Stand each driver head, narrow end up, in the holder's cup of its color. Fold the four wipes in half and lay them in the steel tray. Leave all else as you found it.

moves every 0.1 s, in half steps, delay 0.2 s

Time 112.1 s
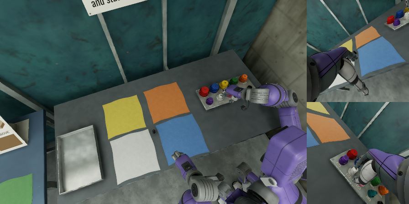C562 R592720366504600509440495580027t515526625i524568626m506568625r490540566e665712360 L521706274500600500546500411096t515512623i521394624m504394625r487393622e520717207

R430500447498488500500 L475506486500508502500
R432500446496488502500 L475506486500508502500
R432500446496488502500 L473506486500508500500
R434500446498488502500 L473506486500508500500
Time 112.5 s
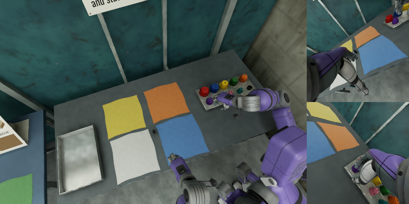C562 R578720355503600507433497574027t515526625i524568626m506568625r490540566e652710357 L516707271500600500540500408096t515512623i521394624m504394625r487393622e520719205

R432500444498488500500 L473504484500508500500
R432500446496488500500 L475504486500508500500
R432500446496488502500 L475506486500508500500
R432500446498488502500 L475506486500508500500
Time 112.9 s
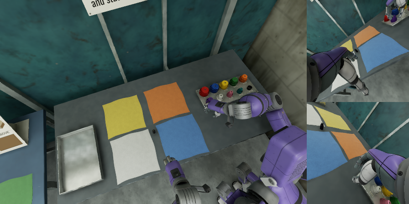C562 R564720343502600505427498569027t515526625i524568626m506568625r490540566e639707352 L510708268500600500535500406096t515512623i521394624m504394625r487393622e521721203

R432500444498488502500 L473506486500506500500
R432500444498488502500 L473506486500508500500
R432502446496488502500 L473506486500508500500
R432502446496488502500 L475504486500508500500
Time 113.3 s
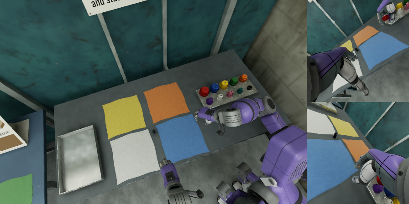C562 R549720332501600503422499562027t515526625i524568626m506568625r490540566e627706344 L505710265500600500530500405096t515512623i521394624m504394625r487393622e521722201

R432500444498486502500e454482449 L475504486500508500500
R441500452498488500500e467474450 L477504488500506500500
R451498461498492502500e477476457 L481504489500504500500
R464500472498494502500e484482467 L485504493500504502500
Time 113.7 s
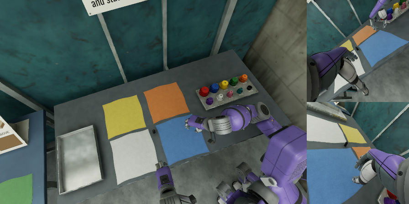C562 R535720321500600501416500555027t515526625i524568626m506568625r490540566e618702334 L499711262501600500524500403096t515512623i521394624m504394625r487393622e521722201

R475500480e488486475 L490502495
R487500489 L496500496500502500500
hold
R500500500
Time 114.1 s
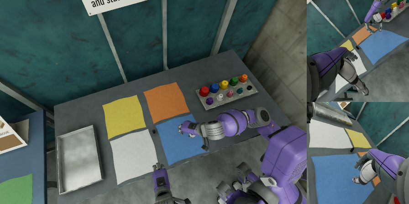C562 R528720315500600500414500552027t515526625i524568626m506568625r490540566e615699328 L497711260500600500522500402096t515512623i521394624m504394625r487393622e521723200

hold
R500498500500498500500
Rt500496501i499505501m500496498
Rt500485502i497518502m499484486
Rt500472501i497529501m499476468
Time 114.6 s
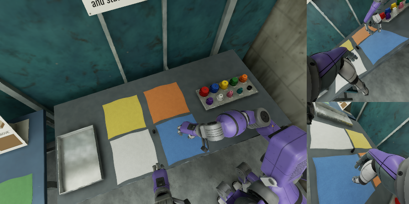C562 R528720315500600500414500551027t515526625i524568626m506568625r490540566e615700328 L497711260500600500521500402096t515512623i521394624m504394625r487393622e521723200

Rt500467498i494531498m500481458
Rt500475496i494521496m501492465
Ri495510497m501498483
Rm501499494
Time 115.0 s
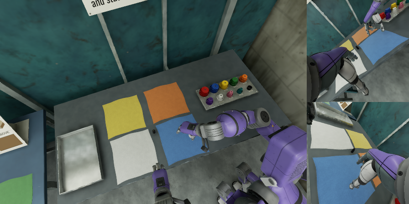C562 R528720315500600500414500551060t515496625i519600626m505543588r490540566e615700328 L497711260500600500521500402096t515512623i521394624m504394625r487393622e521723200

Rm500500497
hold
Rm500501498
B500501499
B501504497
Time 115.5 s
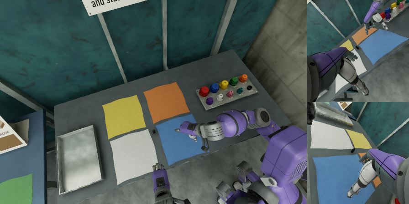C562 R528720315500600500414500551071t515488623i516604624m506544575r490540566e615700328 L497711260500600500521500402096t515512623i521394624m504394625r487393622e521723200

B502508495
B503513493
B503517490
B504520488
